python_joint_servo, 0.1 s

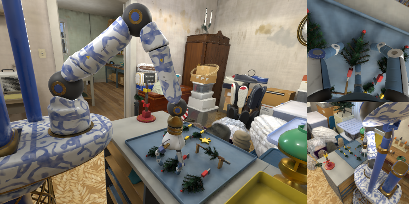R joints 35 42 -3 116 4 22 -119, 386 -246 26, 0 -1 -100, 19 98 -1, 75, tips 0 -47 147, 37 21 146, -40 24 147. Torso joints 578. Base. Camera 1 -619 456, 56 77 -29, 81 -58 5
arm.servo_j([0.606, 0.732, -0.045, 2.027, 0.070, 0.380, -2.082])
arm.gripper.move(0.075)
arm.move_thumb(0.000, -0.047, 0.147)
arm.move_index(0.037, 0.021, 0.146)
arm.move_middle(-0.040, 0.024, 0.147)
torso.move(0.578)
base.move(0.000, 0.000, 0.000)

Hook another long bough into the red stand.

arm.servo_j([0.603, 0.670, -0.049, 2.038, 0.063, 0.431, -2.075])
arm.gripper.move(0.060)
arm.move_thumb(0.000, -0.040, 0.146)
arm.move_index(0.028, 0.017, 0.145)
arm.move_middle(-0.030, 0.017, 0.146)
